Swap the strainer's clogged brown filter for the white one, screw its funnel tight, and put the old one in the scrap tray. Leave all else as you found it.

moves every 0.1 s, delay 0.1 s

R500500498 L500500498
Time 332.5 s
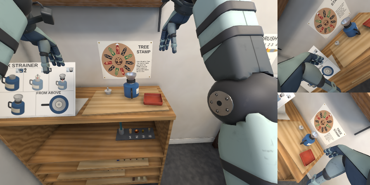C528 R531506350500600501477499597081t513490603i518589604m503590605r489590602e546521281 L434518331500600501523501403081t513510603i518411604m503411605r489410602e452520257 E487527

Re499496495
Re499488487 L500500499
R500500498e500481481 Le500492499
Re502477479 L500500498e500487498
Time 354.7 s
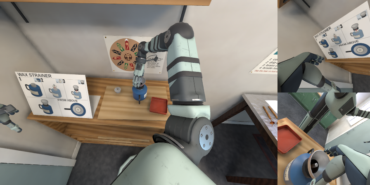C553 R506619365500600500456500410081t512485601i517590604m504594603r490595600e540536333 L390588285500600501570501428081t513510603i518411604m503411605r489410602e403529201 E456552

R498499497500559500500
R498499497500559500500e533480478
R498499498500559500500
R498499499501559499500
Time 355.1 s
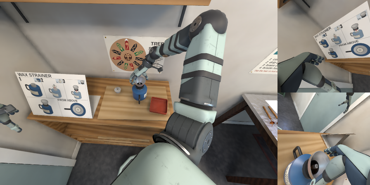C553 R506619365500600499403500475081t512485601i517591604m504594603r490595600e556527326 L389588285500600501570501428081t513510603i518411604m503411605r489410602e403529201 E456552

R498499500501559499500e488474480
R498499500501558499500
R497500500500557499500
R498499501500555500500
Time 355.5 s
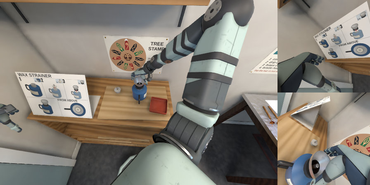C553 R505620365501600499418501557081t512485601i517591603m504594603r490595600e554517317 L389588285500600501570501428081t513510603i518411604m503411605r489410602e402529202 E456552

R499499501501551500500
R500499501501551500500
R500499501501551499500
R499499501500553499500
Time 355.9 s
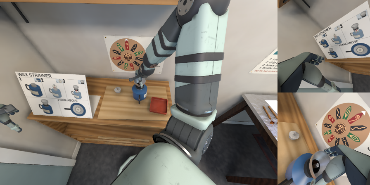C553 R505619366500600499480501598081t512485601i517591603m504594603r490595600e533512312 L389588285500600501570501428081t513510603i518411604m503411605r489410602e403529202 E456552

R500499501500555500500
R501499501501558500500
R502500501501559499500
R503500501500560499500
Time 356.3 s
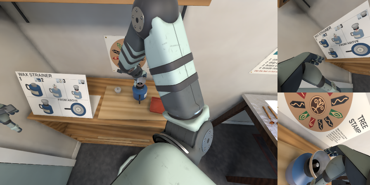C552 R505619367500600500556500583081t512485601i517591603m504594603r490595600e511516308 L390588285500600501570501428081t513510603i518411604m503411605r489410602e403529202 E456552

R503500501500560500500
R503500500500560500500t500502501i500499500m500498501r500497501
R503500499500556500500m499500500
R503500498500551500500t500506502i500495502m500498500r500492502
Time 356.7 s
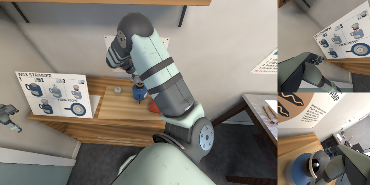C553 R506619367500600500600500510081t512485601i517591604m504594603r490595600e503528315 L390588285500600501570501428081t513510603i518411604m503411605r489410602e403529201 E456552

R502500498500541500500t500502501i501500500m500498501r500497501
R502500498499532500500t500504502i500501500m500494502r500495501
R501499498499518500500t500506502m500492502r500494500
Rt500510502m500490502
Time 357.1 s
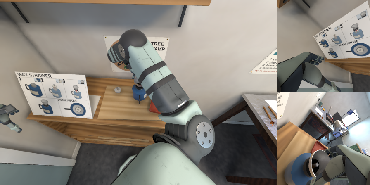C553 R506619367500600500586500449081t512489603i518588605m504591604r490589602e501539322 L390588285500600501570501428081t513510603i518411604m503411605r489410602e403529201 E456552

Rt500502501i500496501m500501500
Rt500507502i500489502m500499501r500496500
Rt500513502i500487502m500497500
Rt500517502i500487501m500495500
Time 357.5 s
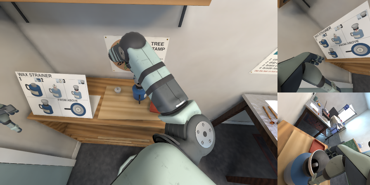C553 R506619367500600500583500444078t512495605i518585605m503587605r490582602e501540323 L390588285500600501570501428081t513510603i518411604m503411605r489410602e403529201 E456552

Rt500516502m500496500
Ri499487501m500496500r500498500
hold
Rt501515502
Rr500496501
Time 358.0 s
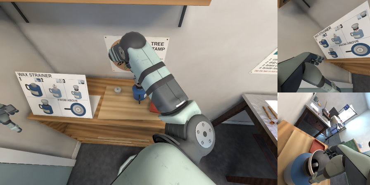C553 R506619367500600500583500445073t512498605i518583605m503584605r490579602e501540323 L390588285500600501570501428081t513510603i518411604m503411605r489410602e403529201 E456552

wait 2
Rr500498500
R501501499500494500500
R501502499500482500500
R501503498500469500500
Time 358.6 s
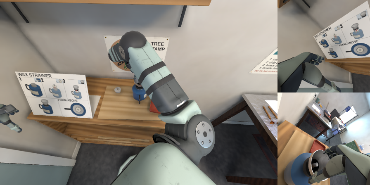C553 R506619367500600500587500450073t513497605i518583605m503584605r489579602e501539323 L390588285500600501570501428081t513510603i518411604m503411605r489410602e403529201 E456552

R501504498500458500500
R501504499500451500500
R500504499500444500500
R500504499500441500500t499516502
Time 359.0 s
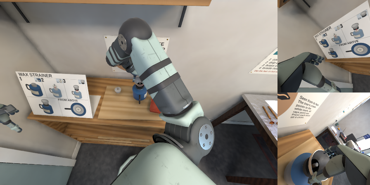C552 R506619367500600500600500510074t513497605i517583605m503583605r489578602e503530318 L390588285500600501570501428081t513510603i518411604m503411605r489410602e403529202 E456552

R500504498499440500500
R501504498499441501500
R501504498499441501500
R501504498500441501500
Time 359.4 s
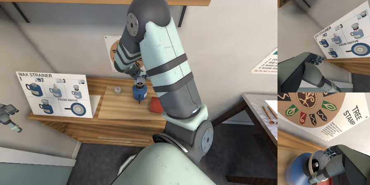C552 R506619367500600500557500582073t513497605i518582605m503583605r489578602e510518310 L390588285500600501570501428081t513510603i518411604m503411605r489410602e403529202 E456552

R501504498500442501500e540488504
R501505497499443501500e530493502
R501505497499445500500e517499505
R501504498500446500500t499516502e516506513
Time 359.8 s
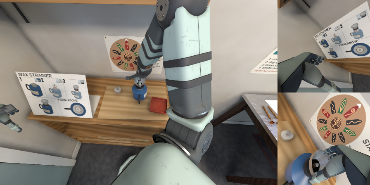C552 R505619366500600500478500598073t512497605i518583605m503583605r489579602e524511310 L389588285500600501570501428081t513510603i518411604m503411605r489410602e402529202 E456552

R501503498500444501500e528512523
R502503499500442502500
R502502499500441502500
R502502499500441501500
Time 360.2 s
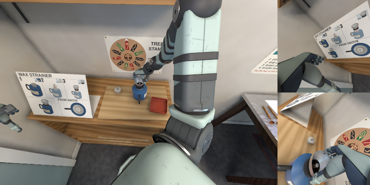C552 R505619366500600500415500552074t511496605i518581605m503583605r489578602e535514316 L389588285500600501570501428081t513510603i518411604m503411605r489410602e403529202 E456552

R502503499500440501500
R501502500500440501500
R501502500500440501500
R502502500500440501500
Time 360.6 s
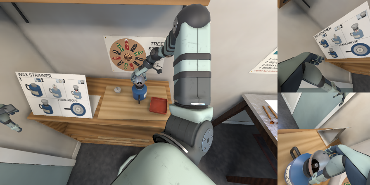C552 R506619366500600500405501469074t513496605i518581605m503583605r490578602e540525327 L389588285500600501570501428081t513510603i518411604m503411605r489410602e402529202 E456552

R502502500499441501500
R501502500499441500500
R501502500500440501500e487536516
R501502500500440501500
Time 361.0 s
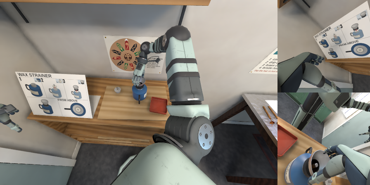C553 R506619366500600500461501408073t513496605i518581605m503583605r490578602e537540336 L389588285500600501570501428081t513510603i518411604m503411605r489410602e403529202 E456552

R501502500499441500500
R500502500499442500500e459508496
R500502500499445500500e447496486
R500501499499449499500e439495478
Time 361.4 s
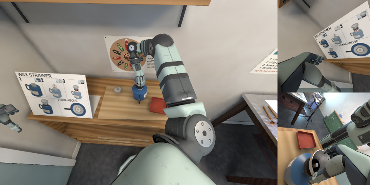C553 R506619367499600501543501410073t512497605i518582605m503584605r489579602e526547337 L389588285500600501570501428081t513510603i518411604m503411605r489410602e403529201 E456552

R500500499499458499500e440501474
R500498498499468499500
R501495498500483500500
R502494498500494500500e489496491
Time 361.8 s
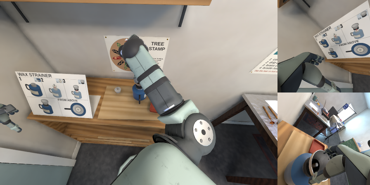C553 R506618367500600500584500446073t512497605i518582605m503584605r489579602e502546327 L390588285500600501570501428081t513510603i518411604m503411605r489410602e404529201 E456552

R503495498
hold
hold
hold
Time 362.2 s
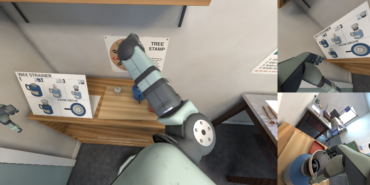C553 R506617367500600500585500447073t512497605i518582605m503584605r489579602e499545324 L390588285500600501570501428081t513510603i518411604m503411605r489410602e403529201 E456552

hold
hold
R503499497
R503499496
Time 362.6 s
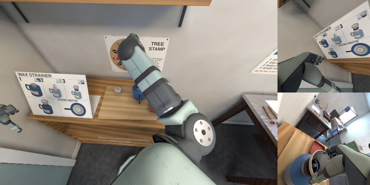C553 R506617367500600500585500447073t512497605i518582605m503584605r489579602e499545324 L390588285500600501570501428081t513510603i518411604m503411605r489410602e403529201 E456552

hold
R502500497
Rt501515502i498488502m501496501r501498500
hold
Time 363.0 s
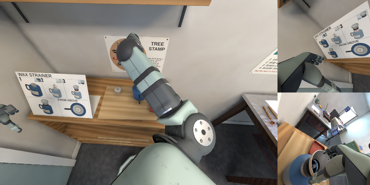C553 R507617366500600500585500447073t512497605i518582605m503584605r489579602e498545323 L390588285500600501570501428081t513510603i518411604m503411605r489410602e403529201 E456552

R501495498500502500500
R502483498500507500500e522481505
R499474496501515500500e535471507
R490475487501526500500e542472508
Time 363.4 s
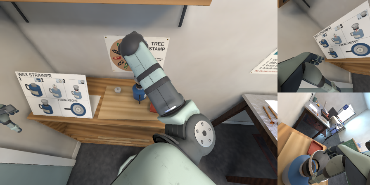C553 R507613366500600500581500441073t512497605i517582605m503583606r490579602e502541324 L390588285500600501570501428081t513510603i518411604m503411605r489410602e404529201 E456552

R479482479500536500500e541479508
R469490471500542500500e535485506
R462496467500546500500e529489503
R459500465500547500500
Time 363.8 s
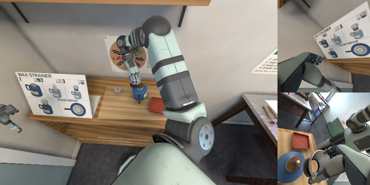C553 R496607357500600500539500408073t512497605i517582605m503583606r490579602e517531326 L390588285500600501570501428081t513510603i518411604m503411605r489410602e403529201 E456552

R461504466500547500500
R468512471501547500500
R476524478501547501500
R485537486501548501500
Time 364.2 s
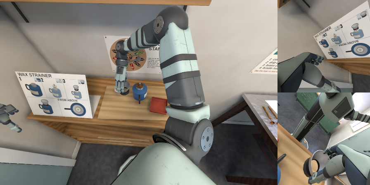C553 R481610344501600500472501404073t512497605i517582605m503583606r490579602e527526325 L390588285500600501570501428081t513510603i518411604m503411605r489410602e403529201 E456552

R493547492500548500500
R498554497500548500500
R500555499501546500500
R501550499501542500500
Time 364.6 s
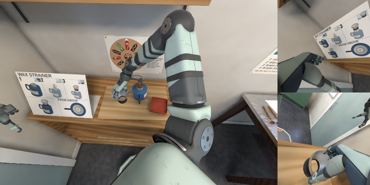C553 R478630341501600499417501444073t512497605i517582605m503583606r490579602e533528328 L390588285500600501570501428081t513510603i518411604m503411605r489410602e403529201 E456552

R501542499501535500500
R502532499501523500500
R502522499501512500500
R501510500
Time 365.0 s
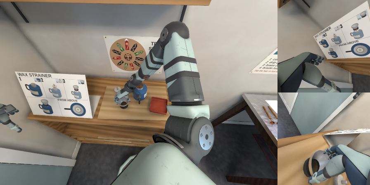C553 R478646341501600499401501483073t512497605i517582605m503583606r490579602e534537334 L390588285500600501570501428081t513510603i518411604m503411605r489410602e403529201 E456552

R501503500501501500500
hold
R501502500
R500500500500500500500
hold
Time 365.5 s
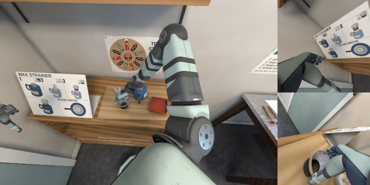C552 R478647341501600499401501486074t512496605i517582606m503583606r490578602e534538335 L389588285500600501570501428081t513510603i518411604m503411605r489410602e403529202 E456552

hold
R501500499
hold
R500499499
hold
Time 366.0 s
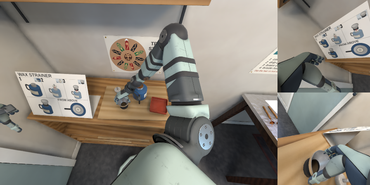C553 R478647341501600499401501486073t512496605i517582606m503583606r490578602e534538334 L390588285500600501570501428081t513510603i518411604m503411605r489410602e403529201 E456552

hold
hold
R502501499500498500500t499514502i499489501m501497500r500499500
R502503499500496500500t500506501i500495501m500499500
R502503500501495500500t500499500i500500501m500501500r500501500
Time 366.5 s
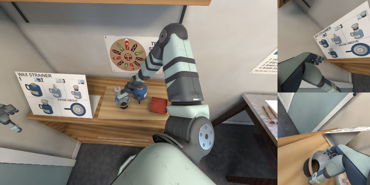C553 R478647341501600499401501484073t512496605i517582606m503583606r490578602e533538334 L390588285500600501570501428081t513510603i518411604m503411605r489410602e403529201 E456552

R502502500501495500500i500501500
R502502500500495500500m500501500r500501500
R502499499500495499500t499500500i500498500m500501500r500501500
R502488499500498499500t499500500i500499500m500502500r500503500
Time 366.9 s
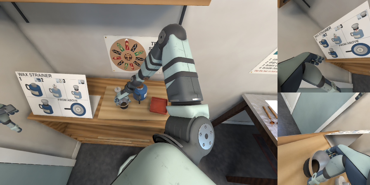C552 R478647341500600500403500478079t513493604i517586605m503584606r490579602e533539335 L390588285500600501570501428081t513510603i518411604m503411605r489410602e403529202 E456552

R502474500t500501500i500502499r500506500
R501461499500502500500t500507502i500501500m500499500r500501500
R501454499500502500500t500509502i501500500m500497500
R501451499500502500500t500510502i500498501
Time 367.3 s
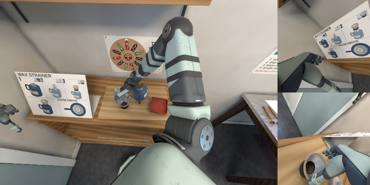C553 R478638341501600500403501477077t513494605i517583606m503586606r490584602e536531330 L390588285500600501570501428081t513510603i518411604m503411605r489410602e403529201 E456552

R503452501500502500500t500499499i500501499m500500499r500498500
R510460507500502500500t500499498i500499499m500497499r500495500
R518468515500502500500t500502499i500496499m500494500r500493500
R531480527500502500500t500507499i500495498m500491500
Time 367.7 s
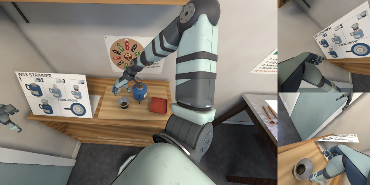C552 R480618343501600500402501480069t513500605i517580607m503583605r490580602e543520322 L390588285500600501570501428081t513510603i518411604m503411605r489410602e403529202 E456552

R542490536500502501500t500510500i500496498m500489500r500494500
R547498540500502501500t500510500i500496499m500489500r500495500
R546503539500502500500t500503500i500493500m500493500r500495500
R535509529500502499500t500502500i500495500m500495500r500495500
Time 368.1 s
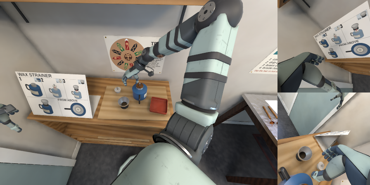C553 R495613357500600500401500483051t513509605i517574605m503571605r490572602e554520321 L389588285500600501570501428081t513510603i518411604m503411605r489410602e403529201 E456552

R522514517500502499500t500503500i500495500m500496500r500495500
R509510507i500495500r500496500
R502504501t500501500i500499500m500499500
Rt500506499i500496500m500498500
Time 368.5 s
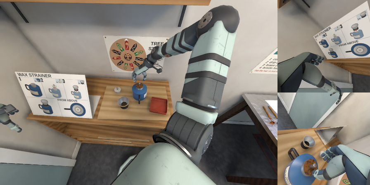C553 R506618366500600499401500486041t513513605i517567605m503565605r490566602e557525324 L389588285500600501570501428081t513510603i518411604m503411605r489410602e403529201 E456552

Rt500501500i500499500m500500499
Rt500503500i500497500m500499500
Rt500498500i500499500m500501500
R499498499t500499500
R498498499
